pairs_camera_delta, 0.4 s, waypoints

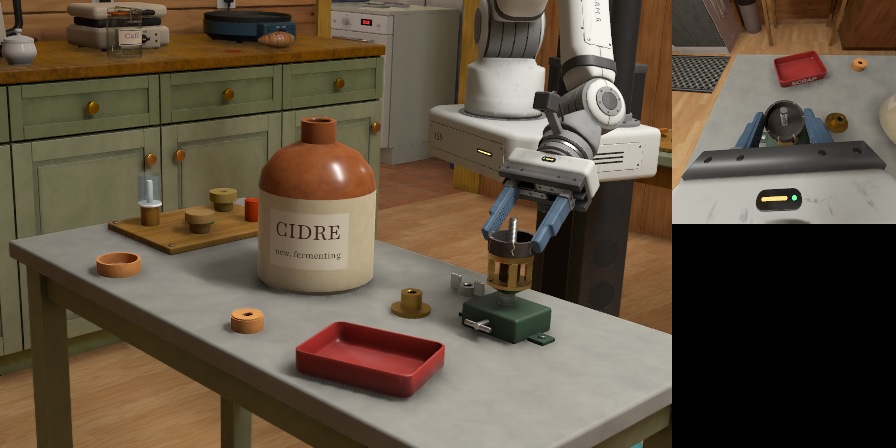R 217 13 1210, -53 72 -45, -78 -20 59, 57. Camera 455, 3 -96 -27

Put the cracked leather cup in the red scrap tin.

position x=+1 y=-14 z=-4 rotation rx=+0.1 ry=-0.1 rz=-0.1 grip=-5
